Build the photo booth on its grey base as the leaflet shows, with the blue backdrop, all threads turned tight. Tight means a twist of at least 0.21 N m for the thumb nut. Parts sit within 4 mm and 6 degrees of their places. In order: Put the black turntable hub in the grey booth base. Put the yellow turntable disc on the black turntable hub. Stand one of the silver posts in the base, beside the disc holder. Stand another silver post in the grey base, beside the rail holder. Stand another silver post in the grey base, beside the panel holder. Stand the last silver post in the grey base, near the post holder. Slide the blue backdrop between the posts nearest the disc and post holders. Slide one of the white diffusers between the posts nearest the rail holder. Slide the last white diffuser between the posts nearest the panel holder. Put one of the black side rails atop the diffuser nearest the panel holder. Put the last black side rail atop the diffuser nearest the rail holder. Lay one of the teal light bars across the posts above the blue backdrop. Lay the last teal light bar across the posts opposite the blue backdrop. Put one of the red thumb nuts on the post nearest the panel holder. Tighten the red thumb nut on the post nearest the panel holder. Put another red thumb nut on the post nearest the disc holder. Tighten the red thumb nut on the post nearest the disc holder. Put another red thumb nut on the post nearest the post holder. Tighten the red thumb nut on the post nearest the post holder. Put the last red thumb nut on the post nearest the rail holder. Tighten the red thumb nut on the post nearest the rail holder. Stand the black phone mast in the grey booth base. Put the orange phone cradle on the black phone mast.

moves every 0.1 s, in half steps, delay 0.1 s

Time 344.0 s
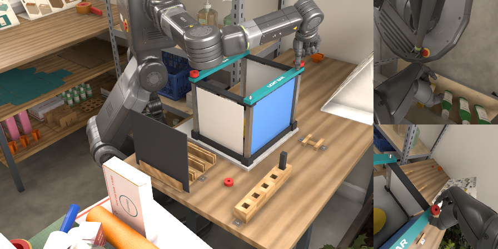C534 R584640541499600500529500596019t515523624i515571625m506543574r490541563l479539558e509602495 L446810701490568573470428563027t515483624i515424626m507456574r490460566l479461559e437683691

R501498504500412500500 Le500500500
R502498502498464500500t500501500i500499500
R500502502498522500500t500505499i500495499r500500499l501500499
R498498500498574500500t501510498i501490498m500500497r500500497l501500497
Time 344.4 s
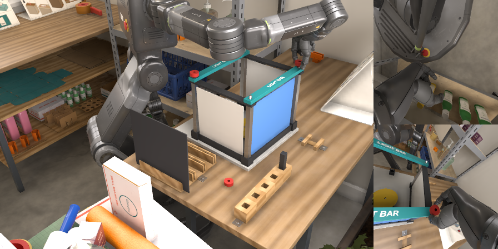C534 R585640541499600501474499597015t515526624i515568625m506543574r490540566l478539560e522600501 L446810701490568573471428563027t515483624i515424626m507456574r490460566l479461559e437683691

R498498500500602502500t501513497i501488497
R500498500500614500500m500500497r500500497l501500497
R501498504500618500500t503513497i502489497m500500497r500500497l501501497e415516469
R501498504500612498500m500500497 Le500500498
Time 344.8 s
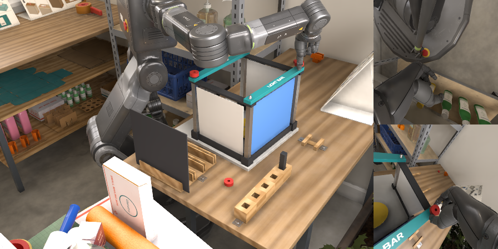C534 R584640541499600500533500594012t514528624i515566625m507543571r490540563l479539557e508602495 L446810701490568573470428563027t515483624i515424626m507456574r490460566l479461559e437683691

R501498504500608498500t503512497m500500497r500500497l500500498e448512485
R501496504500602498500i501489497m500500497l500500498 Le505498493
R503498504500602500500t503511497m500500497r500501497l500500498e488506496
R501498504500602500500i501490498m500500497l500501498 Le503498494
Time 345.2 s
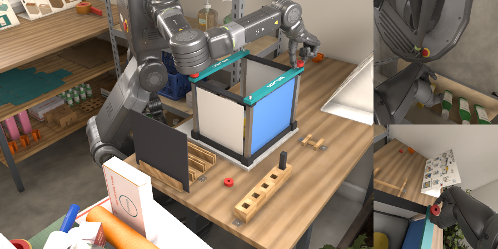C534 R584640541499600501588500548011t514528624i516566625m507543567r490540559l479539554e497604491 L446810701490568573471428563027t515483624i515424626m507456574r490460566l479461559e436683692

R501498504500606500500t503510498i501491498m500501498
R501498504498610500500m500501498r499501499l500501499
R503498504498614500500t503509498m500501499r499501499l500501499
R503498504498614502500t502506499i500494499r500501499
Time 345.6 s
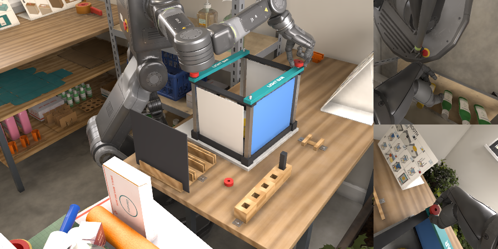C534 R584640541500600501598500479012t514528624i516566625m507544564r490541557l479540552e503603493 L446810701490568573470428563027t515483624i515424626m507456574r490460566l479461559e437683691

R501498504498600502500t500502500i500498500r501500500l500499500
R502498502498574502500t500499500i500501500m500499501l500499501
R500498502498518502500t500499500i500501500r500499501
R500498502500462502500t501498500i500502500
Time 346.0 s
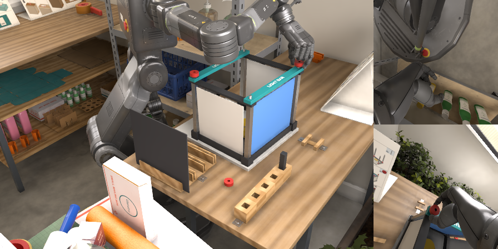C534 R585640541501600501564500423014t514527624i516567626m507544563r491542557l478540552e519601500 L446810701490568573471428563027t515483624i515424626m507456574r490460566l479461559e437683691

R498498500500418502500i500502500
R498498502500396500500t500497500i500503500
R500498502500388500500e412512466
R501500504500386500500m500500501r500500501 Le500500500
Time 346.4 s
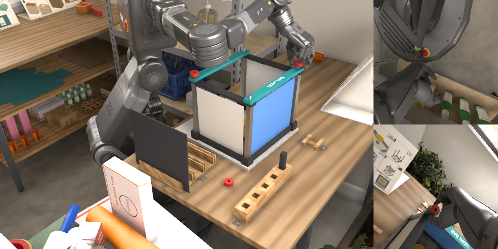C534 R584640541500600501590501456017t514525624i516570626m507544564r490541557l478540552e508602495 L446810701490568573470428563027t515483624i515424626m507456574r490460566l479461559e436683691

R503500504500390498500m500500505r500500502l500500503e446514485
R504496503502394498500t501499500m500500506r499501504l501499503 Le505498493
R502500500502396498500m500500506r500500504
R502496502502398498500m500500505l501498503
